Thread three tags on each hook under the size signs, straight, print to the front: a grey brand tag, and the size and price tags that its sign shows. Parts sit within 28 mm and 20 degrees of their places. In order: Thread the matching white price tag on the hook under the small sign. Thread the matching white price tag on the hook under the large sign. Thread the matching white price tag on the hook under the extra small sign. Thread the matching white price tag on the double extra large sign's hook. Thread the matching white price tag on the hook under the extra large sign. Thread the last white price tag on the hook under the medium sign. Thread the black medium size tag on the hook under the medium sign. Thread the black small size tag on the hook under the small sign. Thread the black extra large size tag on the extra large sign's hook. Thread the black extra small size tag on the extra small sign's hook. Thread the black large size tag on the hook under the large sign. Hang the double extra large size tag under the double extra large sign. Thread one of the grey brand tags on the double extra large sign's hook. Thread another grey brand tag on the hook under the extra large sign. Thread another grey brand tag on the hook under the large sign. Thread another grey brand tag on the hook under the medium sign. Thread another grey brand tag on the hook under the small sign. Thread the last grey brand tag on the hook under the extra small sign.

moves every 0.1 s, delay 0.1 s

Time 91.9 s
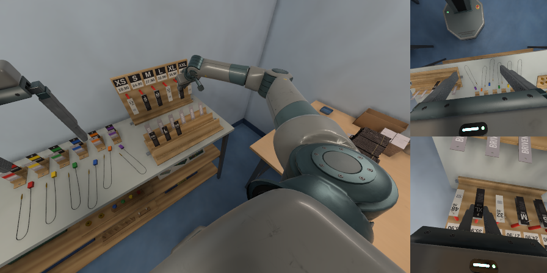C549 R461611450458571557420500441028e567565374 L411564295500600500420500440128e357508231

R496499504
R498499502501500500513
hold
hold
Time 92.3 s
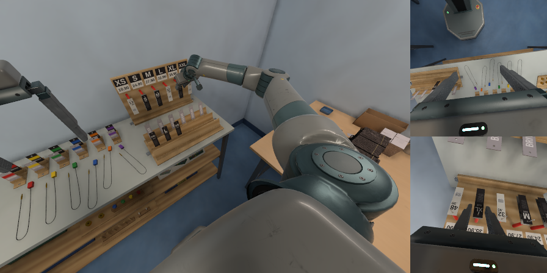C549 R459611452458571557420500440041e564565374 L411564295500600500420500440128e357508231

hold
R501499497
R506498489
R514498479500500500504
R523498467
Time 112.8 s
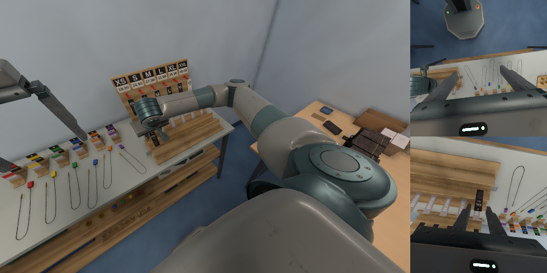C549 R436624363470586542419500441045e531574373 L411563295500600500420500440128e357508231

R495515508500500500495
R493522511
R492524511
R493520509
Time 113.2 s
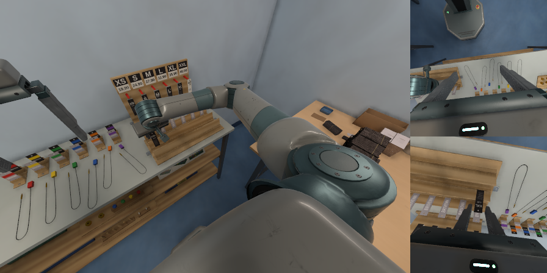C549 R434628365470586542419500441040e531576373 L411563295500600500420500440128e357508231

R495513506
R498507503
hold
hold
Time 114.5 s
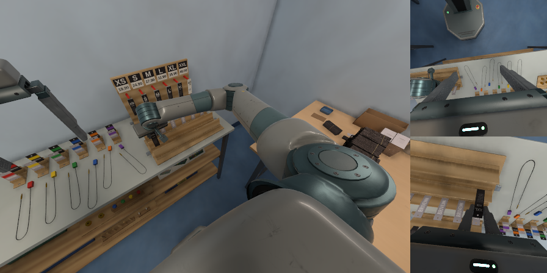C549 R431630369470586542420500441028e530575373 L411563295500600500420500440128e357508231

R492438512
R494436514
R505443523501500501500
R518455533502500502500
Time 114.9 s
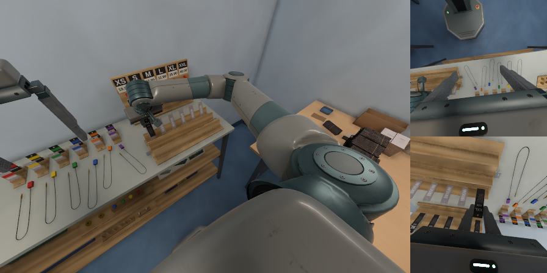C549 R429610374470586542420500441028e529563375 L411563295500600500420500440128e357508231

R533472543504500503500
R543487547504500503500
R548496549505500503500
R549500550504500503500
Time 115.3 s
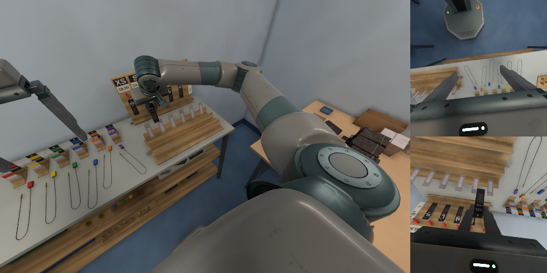C549 R439601388467583545420500441028e545559377 L411563295500600500420500440128e357508231

R549500550505500503500
R549500550505500503500
R549500549505500504500
R549500549505500504500
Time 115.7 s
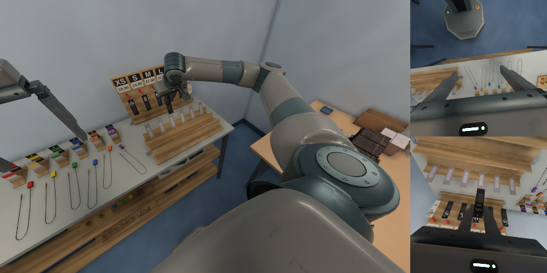C549 R453601403465580548420500440028e561560375 L411563295500600500420500440128e357508231

R549500550505501503500
R549500550505501503500
R549500549504500503500
R548500549504500503500
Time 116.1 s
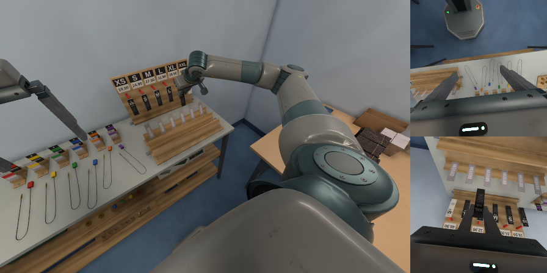C549 R471602422461576553419500441028e582561370 L411563295500600500420500440128e357508231

R544503551505500503500
R537508551505500503500
R521515547
R505520540
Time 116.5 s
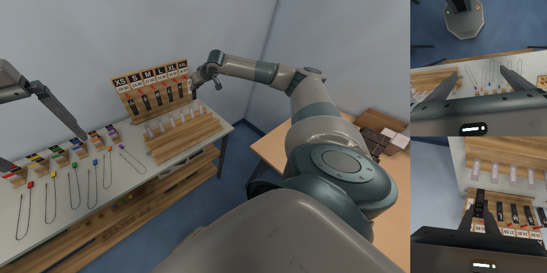C549 R485604439458572556420500440028e591561366 L411563295500600500420500440128e357508231

R494520529
R491516519
R494509509
hold
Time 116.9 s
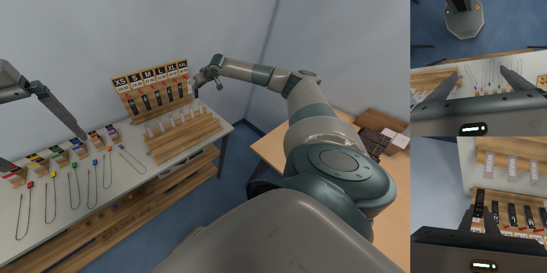C549 R484611449458571556420500440028e586564368 L411563295500600500420500440128e357508231

hold
hold
hold
hold
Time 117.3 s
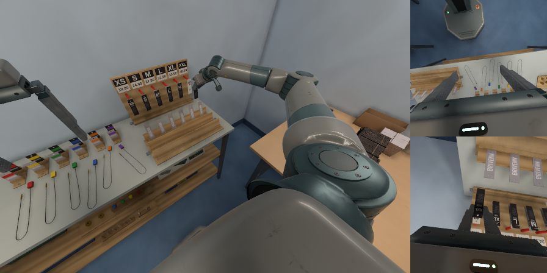C549 R484611450458571557420500440028e586564368 L411563295500600500420500440128e357508231

hold
hold
R499497497
hold
hold
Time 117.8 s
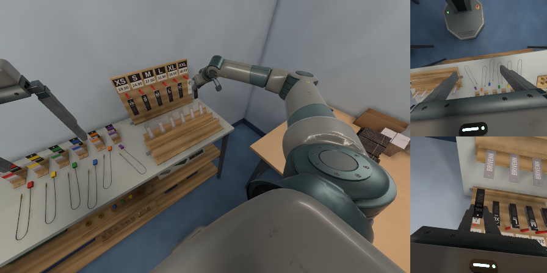C549 R484611450458571557420500440028e586564368 L411563295500600500420500440128e357508231

hold
hold
R496498504
R492497510
R489497514
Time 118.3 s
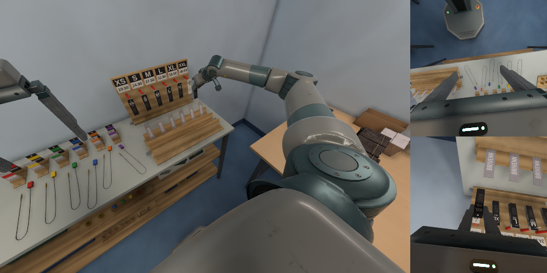C549 R483611451458571557420500440028e584564369 L411563295500600500420500440128e357508231

R488497515
R488498514
R490498512
R493498508
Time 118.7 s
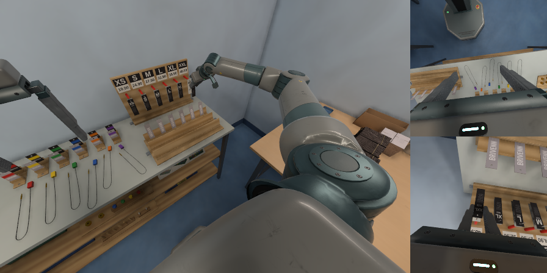C549 R479611456458571556420500440028e578565371 L411563295500600500420500440128e357508231

R496498505
R497498502
hold
hold
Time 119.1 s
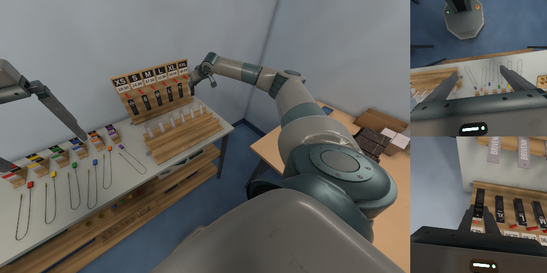C549 R478611458458571557420500440028e576565371 L411563295500600500420500440128e357508231

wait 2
R499498500
R497498502
R494498506
R492498509
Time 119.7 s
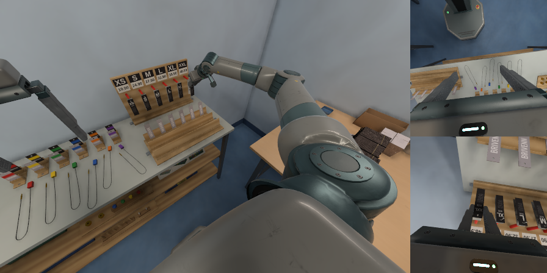C549 R477611459458571557420500440028e575565372 L411563295500600500420500440128e357508231

R493499509
R494499507
R496499504
R498499502500500500512
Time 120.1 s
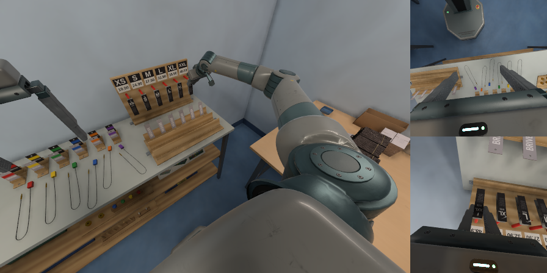C549 R475611462458571557420500440028e572565373 L411563295500600500420500440128e357508231

hold
hold
hold
R501498497
R507498488
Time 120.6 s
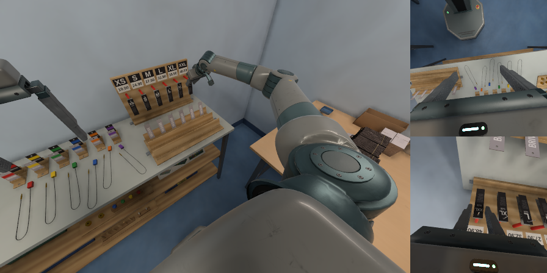C549 R474611463458571556420500440040e571565373 L411563295500600500420500440128e357508231

R515498478501500500506
R525499464500500500500
R532501454499500499500
R535510446495500497500
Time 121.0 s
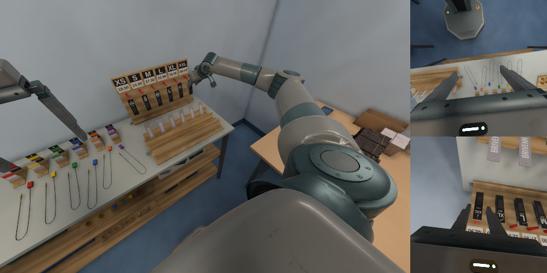C549 R480611455458571557420500441046e582565369 L411563295500600500420500440128e357508231

R534521443490500493500
R530528445487500491500
R525530451486500490500
R518525462489500492500
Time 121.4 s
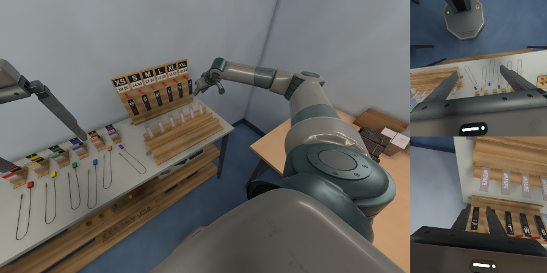C549 R491617438464579550419500441046e592564366 L411563295500600500420500440128e356508231

R513518473491500494500
R507509484
Re499496501
hold
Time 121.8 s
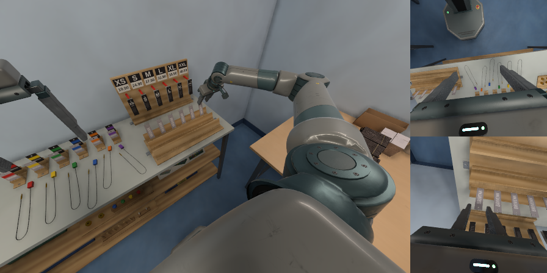C549 R495624429469585542419500441046e593564365 L411563295500600500420500440128e357508231

hold
hold
hold
R497507503500500499497
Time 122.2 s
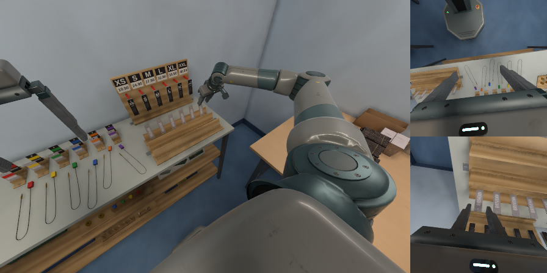C549 R495624429469586542419500441046e593563365 L411563295500600500420500440128e357508231

R494515507500500499494
R491522510
R491523510
R493519508
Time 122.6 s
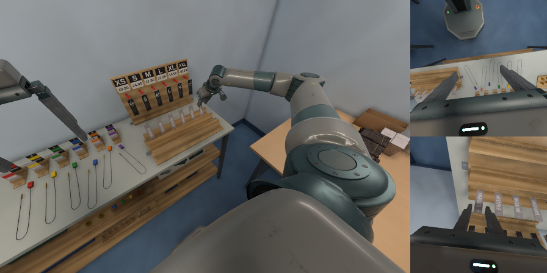C549 R493629432470586541419500441040e591565366 L411563295500600500420500440128e357508231

R495513505
hold
R499502500
hold
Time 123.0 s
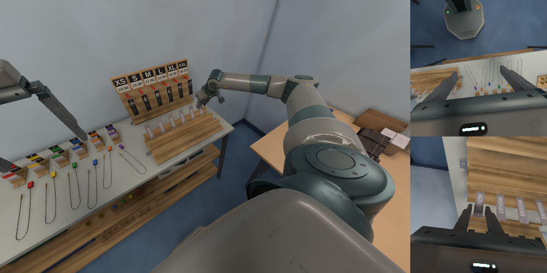C549 R492634434470586541419500441040e588567367 L411563295500600500420500440128e357508231

R499499499501500500485
hold
hold
hold
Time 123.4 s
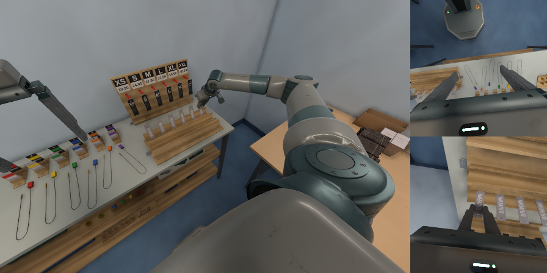C549 R492634434470586542419501441028e588567367 L411563295500600500420500440128e357508231

R500497499
R498489500
R497478503
R495465505
R493454508
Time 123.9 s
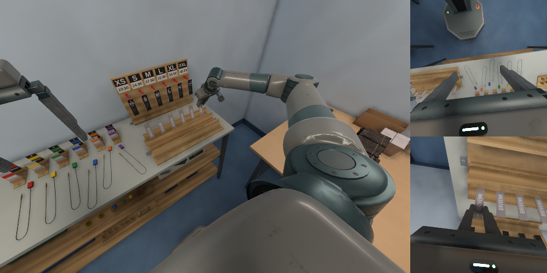C549 R491629435470586542419501441028e587566367 L411563295500600500420500440128e357508231

R491447511501500502500
R489446515503500503500
R489461520507500505500
R489477524511500507500
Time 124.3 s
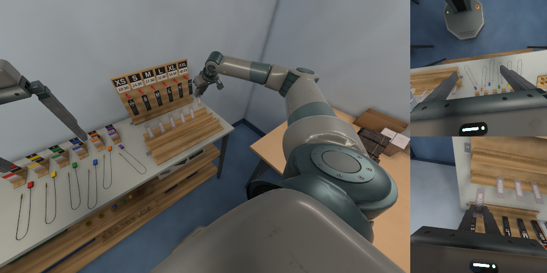C549 R488612440467584544419500441028e584561369 L411563295500600500420500440128e357508231

R490492525512500509500
R491498522512500509500
R493500517510500507500
R495500511507500505500
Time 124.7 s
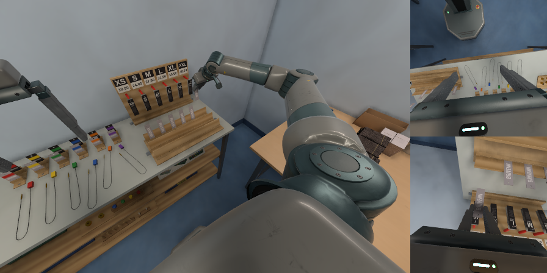C549 R484611448460574554419500441028e585564368 L411563295500600500420500440128e357508231

hold
hold
R499498499501500501500
hold
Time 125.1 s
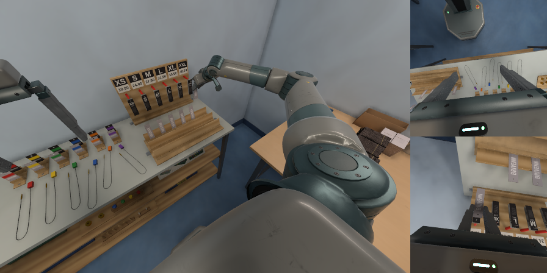C549 R484611450458571557419500441028e586565368 L411563295500600500420500440128e357508231

hold
hold
R497497504
R494496509
R490496513
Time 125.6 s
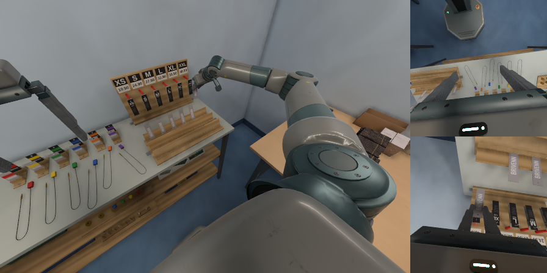C549 R484611450458571557419500441028e585565368 L411563295500600500420500440128e357508231

R488497515
R488498513
R490498511
R493498508
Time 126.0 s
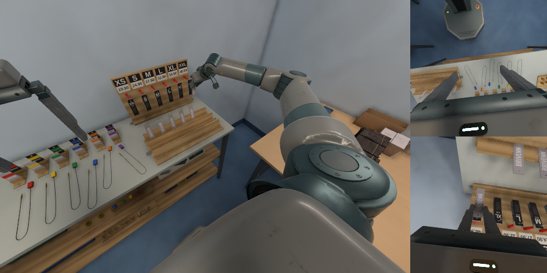C549 R480611456458571557420500441028e579565371 L411563295500600500420500440128e357508231

R495498505
R497498502
hold
hold
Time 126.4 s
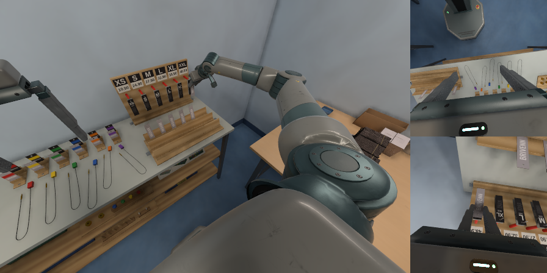C549 R478610458458571557419500441028e577565371 L411563295500600500420500440128e357508231

hold
R498498501
R497498503
R495499505
R495499505
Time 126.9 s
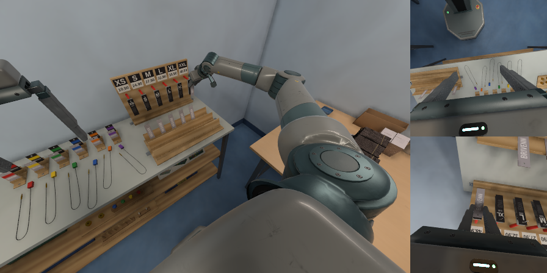C549 R477610459458571557420500441028e576565372 L411563295500600500420500440128e357508231

hold
R498499501500500500513
hold
hold
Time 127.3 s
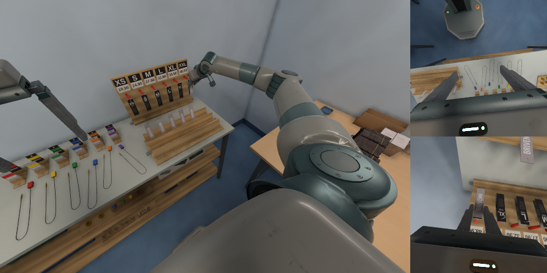C549 R476611460458571557419500441041e574565372 L411563295500600500420500440128e357508231

R500498499
R501498498
R506498490
R512498481501500500505
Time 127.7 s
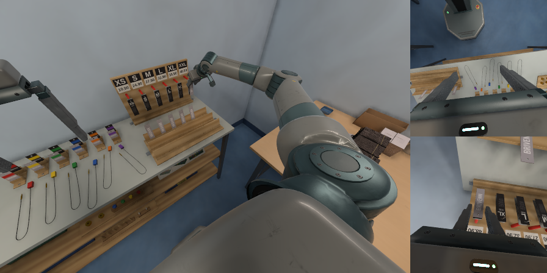C549 R476611460458571557419499441041e574565372 L411563295500600500420500440128e357508231

R520499468500500499500
R525500458499500499500
R520507449496500497500
R510515443493500495500
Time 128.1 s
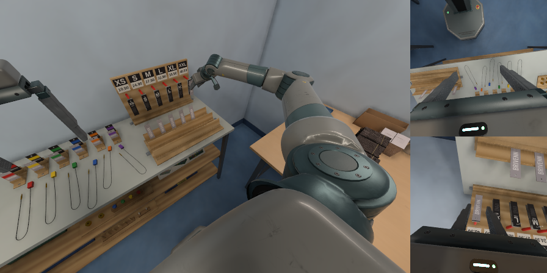C549 R484611448459572556419500441046e586565368 L411563295500600500420500440128e357508231

R499522440490499493500
R493526440489499492500
R492525445489500492500e490501504
R492521452490500493500
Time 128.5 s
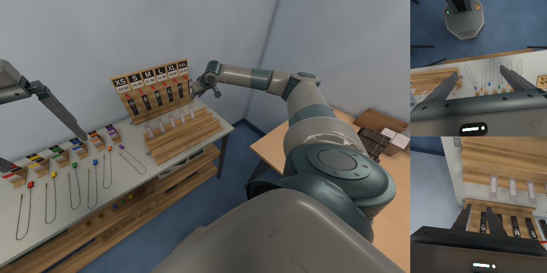C549 R483619429465581548420500441046e587565368 L411563295500600500420500440128e357508231

R494515464493500495500
R496510475495500496500
R498505486
hold
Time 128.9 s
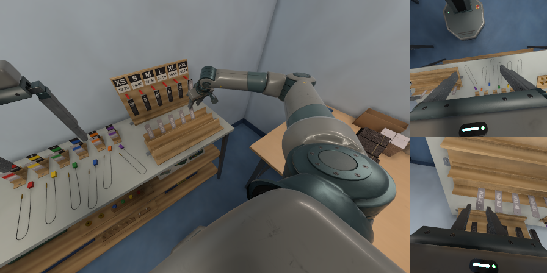C549 R481624419469585542419500441046e585566369 L411564295500600500420500440128e357509231

hold
R499499498
hold
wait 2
R497507503500500500497
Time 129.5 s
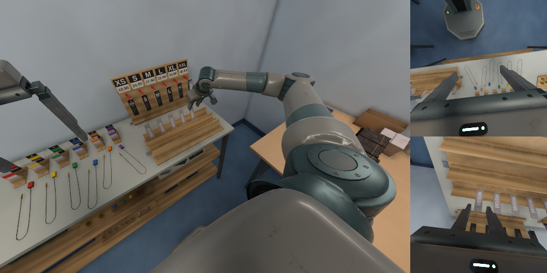C549 R481624419470586542419500441046e584566369 L411564295500600500420500440128e357509231

R494515507500500500494
R492522510
R491524511
R493519508
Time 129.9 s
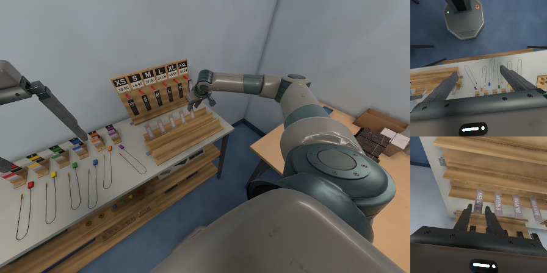C549 R479629421470586542419500441040e582568369 L411564295500600500420500440128e357509231

R495513505
R498506502
hold
hold
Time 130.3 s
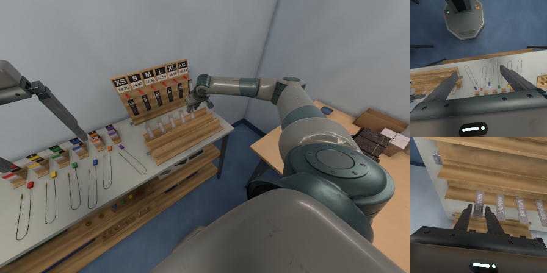C549 R478634423470586542419500441040e579570370 L411564295500600500420500440128e357508231

R500499499500500500485
hold
hold
hold
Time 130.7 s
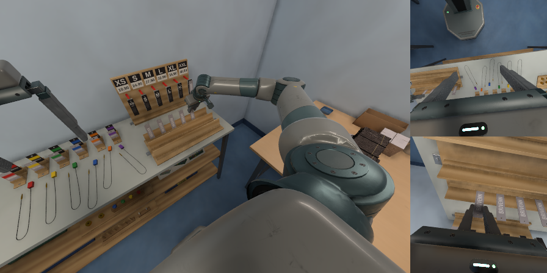C549 R478634424470586542419500441027e579570370 L411564295500600500420500440128e357508231

R500497499
R498489501
R497478503
R494465506
R493455508
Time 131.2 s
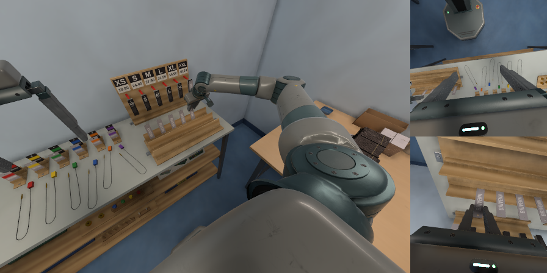C549 R477629425470586542419500441028e578568370 L411564295500600500420500440128e357508231

R491447511501500501500
R489447515503500502500
R487460519507500505500
R486477522511500508500
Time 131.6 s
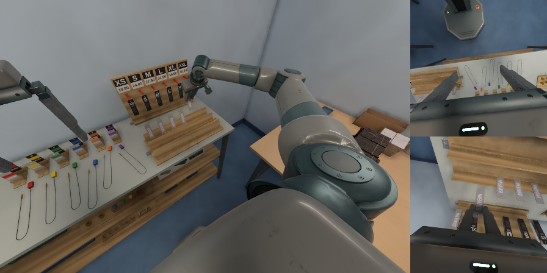C549 R473613430468584544419500441028e575563372 L411564295500600500420500440128e357508231

R488491523513500509500
R490498521513500509500
R492500515510500507500
R494500510507500505500
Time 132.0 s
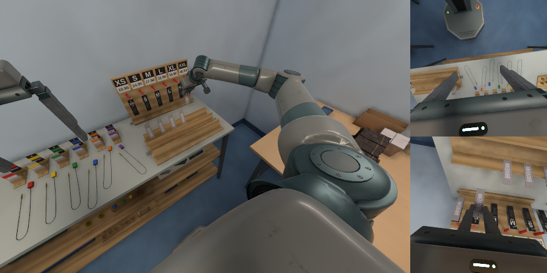C549 R470611437460574554419500441028e577566371 L411564295500600500420500440128e357508231

hold
hold
hold
hold
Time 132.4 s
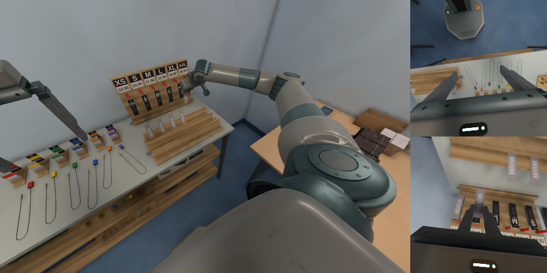C549 R469611439458571557419500441028e577567371 L411564295500600500420500440128e357508231

R496498504
R493497509
R489497514
R488497515
R489498513
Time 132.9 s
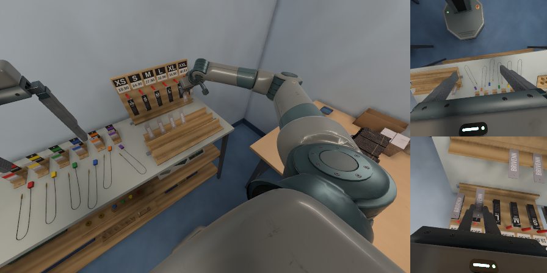C549 R467611441458571557419500441028e574567372 L411564295500600500420500440128e357508231

R491498511
R494498508
R495498505
hold
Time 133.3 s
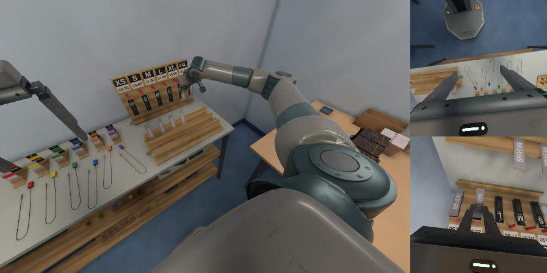C549 R463611446458571557419500441028e569567373 L411564295500600500420500440128e357508231

hold
hold
hold
R498498501
R497498504
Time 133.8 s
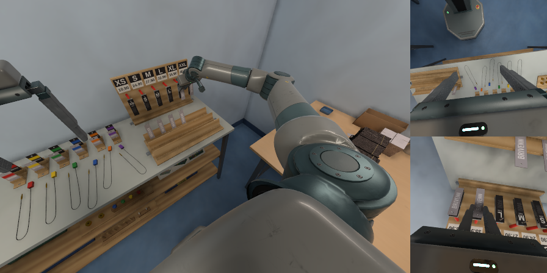C549 R463611447458571557419500441028e569567373 L411564295500600500420500440128e357508231

R495499505
R495499505
R496499503
R498499502501500500513
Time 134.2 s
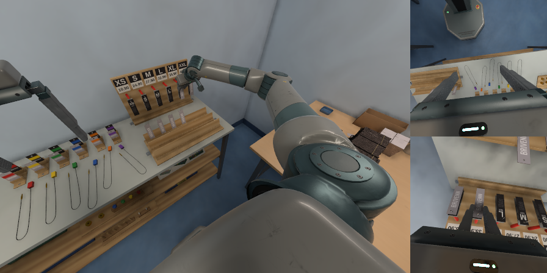C549 R461611449458571557419500441028e566567374 L411564295500600500420500440128e357508231

hold
hold
hold
R501498497
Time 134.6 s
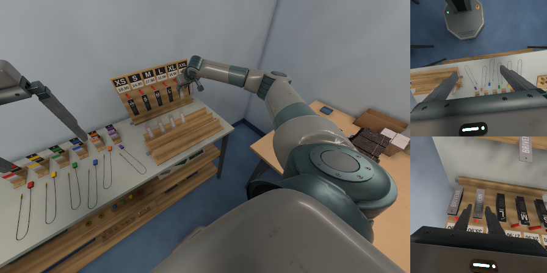C549 R461611449458571557419500441041e566567374 L411564295500600500420500440128e357508231

R506498490
R513498481500500500505
R521499469
R524501459499499500500
